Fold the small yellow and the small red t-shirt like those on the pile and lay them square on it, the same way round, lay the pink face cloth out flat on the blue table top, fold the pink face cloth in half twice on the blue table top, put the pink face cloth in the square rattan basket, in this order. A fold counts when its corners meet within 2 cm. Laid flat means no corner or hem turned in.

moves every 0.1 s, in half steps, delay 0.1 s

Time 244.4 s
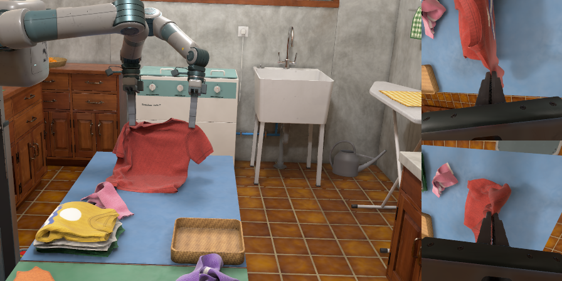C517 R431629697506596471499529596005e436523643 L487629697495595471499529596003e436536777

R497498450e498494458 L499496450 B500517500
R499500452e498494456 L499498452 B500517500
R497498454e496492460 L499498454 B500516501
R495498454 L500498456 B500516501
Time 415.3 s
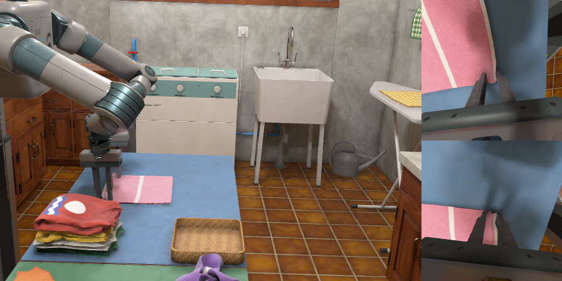C517 R418675626506600500400506503026e445575555 L415675680506600500400506503026e431594761

R510504499 L510506501500500496500
R510504499500500496494 L510504501500500496494
R512504499 L512504501500500496500
R510504499501500494493 L510504501501500494493
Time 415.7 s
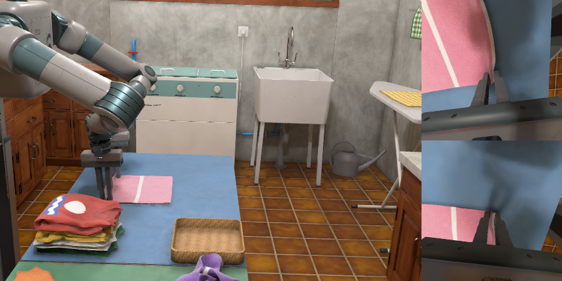C517 R419675626507600500400507503014e445575554 L416675680507600500400507503014e431593761

R512504499501500492493 L512504501501500492493
R510504499501500490500 L508504501501500492500
L508504499e504498496
hold
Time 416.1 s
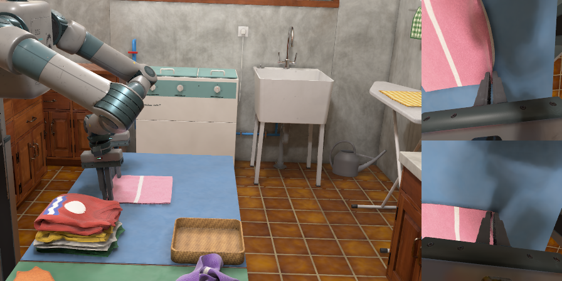C517 R421675626512599500401512503007e445575554 L418675680511599500401511503006e431594760

L504504500500500498490
hold
hold
hold
hold
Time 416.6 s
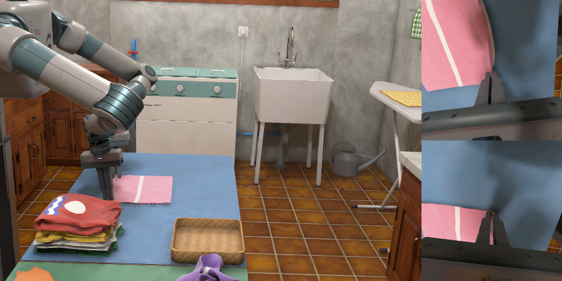C517 R421675626513599500401513503007e445576554 L419675679512599500401512503004e431593760

hold
R502498500500500502500 L502498502
R504490500502500504500 L504492502498500502500
R508476499505500508500 L508476501495500507500
R512460499507500511500 L510460501493500511500
R518448500508500515500e509432471 L516448500492500517500
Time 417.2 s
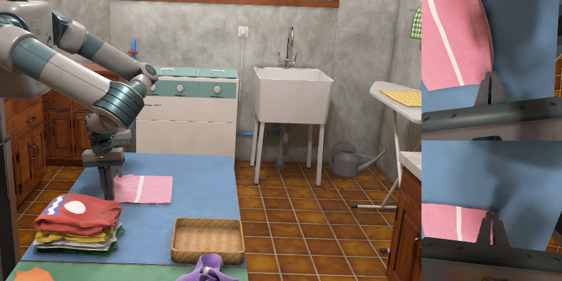C517 R422673626510599502401510503006e445574553 L420673680511599499401511503004e432592761

R526444501506500519500e513420473 L524442500494500521500
R534444501504500524500 L534444501494500525500
R540446502503500528500 L540446500497500528500
R543448504501500528500 L544448500499500528500
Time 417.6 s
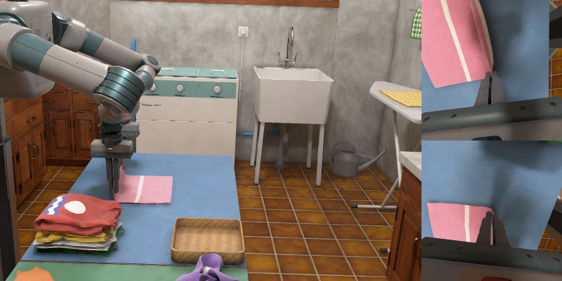C517 R427665626500600505400499503006e446563549 L424665680500600495400500503004e434584765

R545450504501500528500 L544452500499500530500
R547456503501500528500 L546456501499500528500
R549464503501500528500 L548464501499500528500
R551472503501500528500 L550472501499500528500e521464488
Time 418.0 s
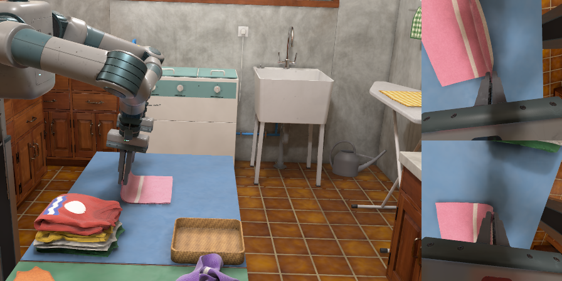C517 R434658626484599505401484503006e448553548 L431658680484599495401484503004e437575766

R551480503501500528500 L550480499499500528500e522472480
R553488503501500528500 L552488499499500528500e521484474
R553496503501500528500 L552496501501500528500e519496470
R551508505501500528500 L552508501501500528500
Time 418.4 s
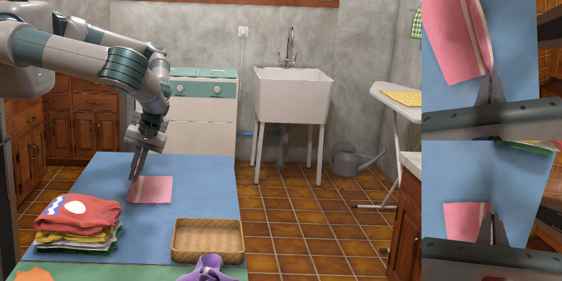C517 R443655626469595505405469503006e449551549 L440655680469595495405469503004e440571764

R551520505501500526500 L552520501501500526500
R551534503500500524500 L550534501498500524500
R551542503500500522500 L550542501498500522500
R550548501500500522500 L550548501500500522500
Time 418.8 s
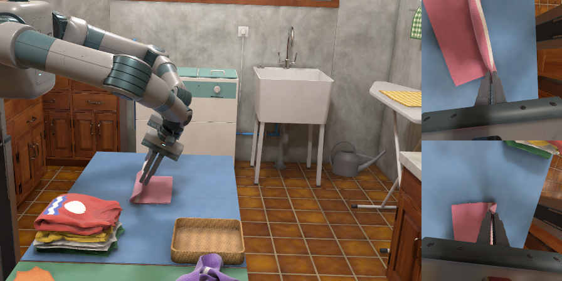C517 R451659627455589505411455503006e450556554 L448659680455589495410456503004e443572759

R549548503500500522500 L548548501500500522500
R544544502500500518500 L544544502500500520500
R536538502500500516500 L536536500500500516500
R526526501 L526526501501500510500
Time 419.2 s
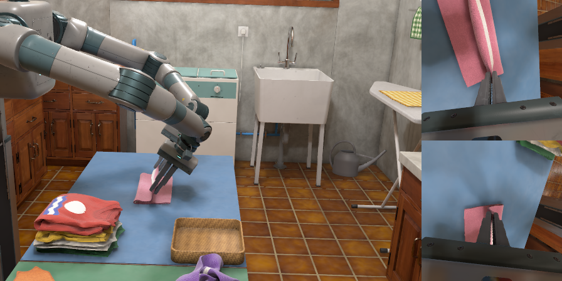C517 R459666627445583505417445503006e451566564 L456666681445583494417445503004e445578749

R516516500501500506500 L516516500501500506500
R508508499500500504500 L508508501500500504500
L502504500
hold
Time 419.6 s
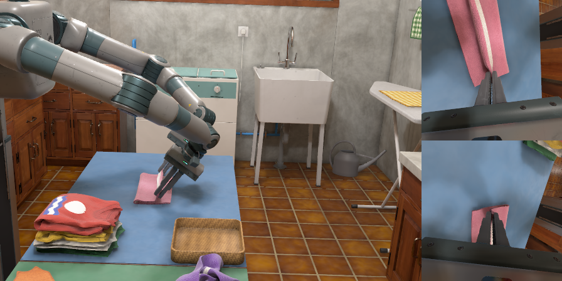C517 R462669627441581505419441503006e451571570 L459669681442581494419442503004e446581744

hold
R498500500 L498498500
hold
L498498500
R500504500 L500504502500500502500
R502508500498500504500 L502508504500500504500
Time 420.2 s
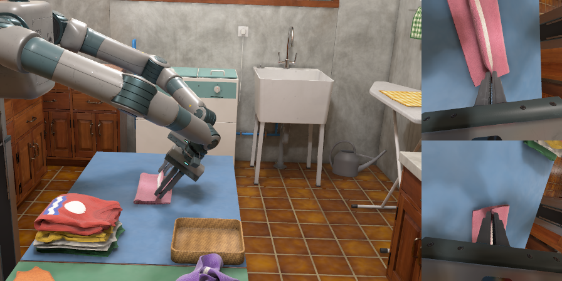C517 R462669627441581505419441503006e451571570 L459669681442581494419442503004e446581743

R504512502 L502512504501500506500
R504512502501500506500 L503512506501500506500
R502508502500500504500
hold
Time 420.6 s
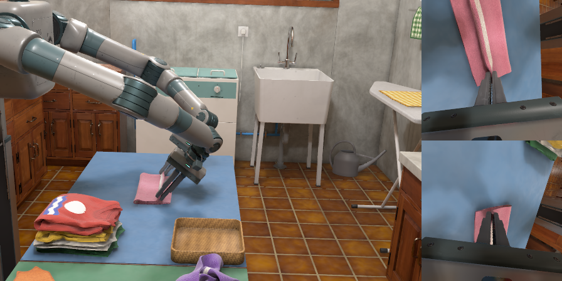C517 R463671628439579505421439503006e451573573 L460671681439579494421439503004e446582741

L498500500500500502500
hold
hold
hold
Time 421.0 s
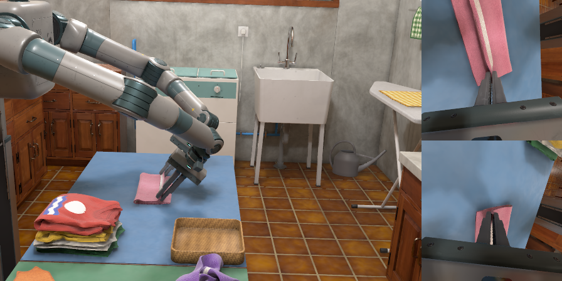C517 R463672628439579505421438503006e451574574 L460672682439579494421439503004e446583740

L496496500
R496496498500500500507 L494496501500500500510
R494494499 L492494501500500500509
R494494499 L492494501
R492494501 L492494499
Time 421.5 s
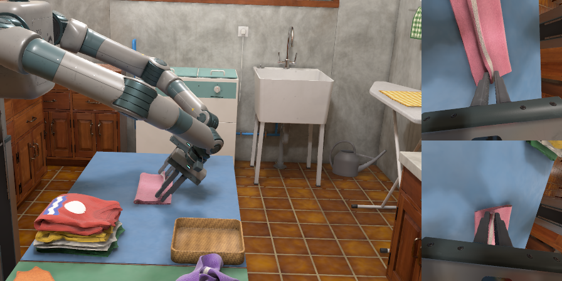C517 R463672628439579505421438503013e451574574 L460672682439579494421439503013e446583741

R494494501500500500505 L494494499500500500505
R498494500 L498494500
R504494500 L504494500
R514494499 L514492501
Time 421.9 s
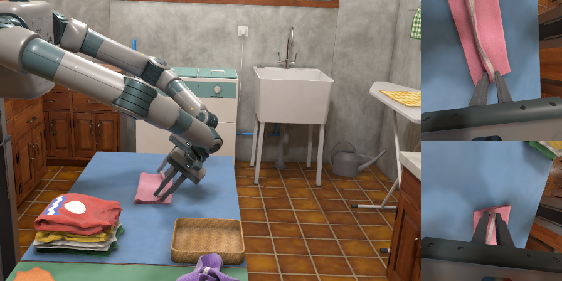C517 R463671628439579505421438503018e451574573 L459671682439579494421439503018e446583741

R524492500 L524492500
R530492499 L530492501
R532492501 L532492501
R532492501 L534490501
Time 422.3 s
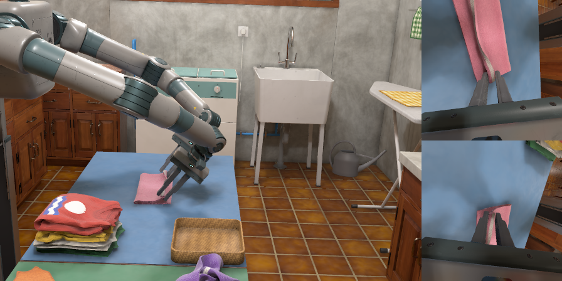C517 R466670628438579505421438503018e451574576 L463670682438579494421438503018e447582739

R532492501 L532490501
R526492499 L526492499
R518490500500500498500 L518492498
R512474499499500492500 L512476499501500494500
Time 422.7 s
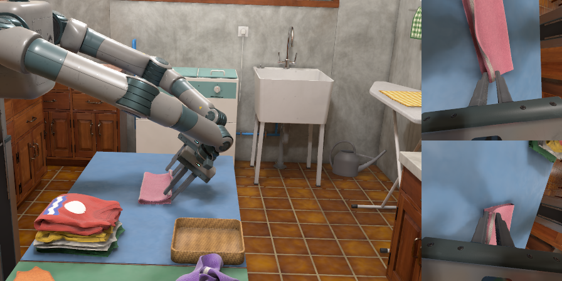C517 R471669628438579505422438503018e452574581 L468669682438579494421438503018e448581735

R506456499499500486500 L508458499501500486500
R504444500500500482500e511440453 L504444500500500482500
R500444500500500484500e508440455 L502444502500500482500
R498458500501500488500 L498458500
